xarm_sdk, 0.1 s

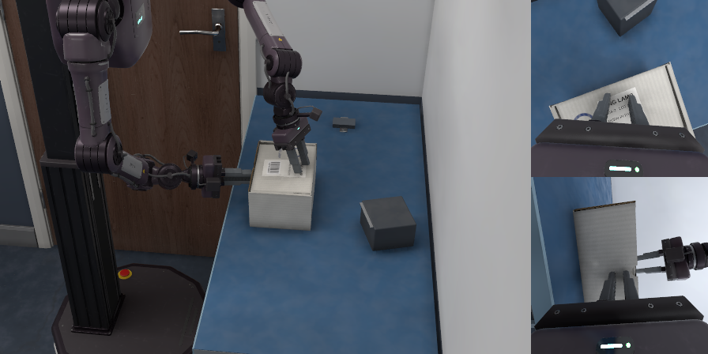R 388 -35 82, 96 25 -10, 10 2 99, 13. L 531 -29 130, 30 -13 -94, -41 -91 0, 32. Base. Camera 641 -1725 1351, -10 80 -60, 99 12 0
right.set_servo_cartesian([387.8, -34.8, 82.1, 95.8, -0.2, 104.3])
right.set_gripper_position(102)
left.set_servo_cartesian([531.5, -29.2, 129.8, -179.9, -19.1, -24.3])
left.set_gripper_position(250)
base.move(0.0, 0.0, 0.0)

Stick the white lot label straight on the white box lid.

right.set_servo_cartesian([389.8, -35.4, 82.3, 96.0, -0.1, 104.3])
left.set_servo_cartesian([521.9, -29.8, 124.8, -180.2, -19.0, -24.2])
left.set_gripper_position(248)
base.move(-0.1, 0.0, 0.0)
